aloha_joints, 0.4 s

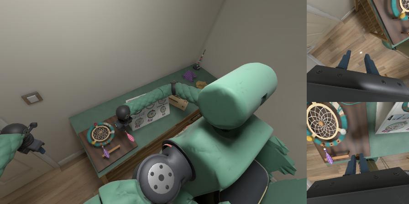R joints 57 18 -86 119 59 -99 93, 487 127 213, 0 0 -100, 7 -100 0, 12. L joints 100 87 -117 114 83 -74 -21, 585 595 286, 0 0 -100, -75 -66 0, 42. Torso joints 920. Base. Camera 62 371 1130, 43 -49 -76, -61 -78 16
[1.742, 1.515, -2.046, 1.986, 1.449, -1.283, -0.362, 0.38, 0.987, 0.312, -1.494, 2.080, 1.024, -1.736, 1.632, 0.11, 0.920, 0.000, 0.000, 0.000]

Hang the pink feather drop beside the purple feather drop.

[1.743, 1.515, -2.045, 1.988, 1.449, -1.284, -0.360, 0.38, 0.966, 0.150, -1.519, 1.874, 0.977, -1.692, 1.635, 0.00, 0.920, 0.000, 0.000, 0.000]
